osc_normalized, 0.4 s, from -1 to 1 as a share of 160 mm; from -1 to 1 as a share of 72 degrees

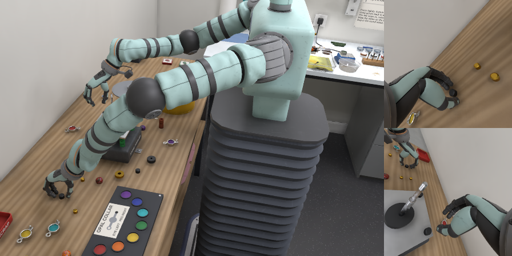R 565 53 158, 0 0 -100, 82 57 0, 24, tips 13 21 104, 20 57 105, 5 58 105. L 564 370 15, 0 0 -100, -100 -6 0, 27, tips 13 -19 104, 20 -59 105, 5 -59 105. Base. Camera 99 1081 822, 10 -82 -57, -98 -17 7

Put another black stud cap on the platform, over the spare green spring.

[0.000, 0.000, 0.000, 0.000, 0.000, 0.000, 0.38, 0.000, 0.000, 0.000, 0.000, 0.000, 0.000, 0.000, 0.000, 0.000, -0.003, 0.001, -0.009, 0.000, 0.000, 0.000, 0.47, -0.001, -0.022, 0.000, 0.000, 0.019, 0.000, 0.000, 0.024, 0.004, 0.000, 0.000, 0.000]
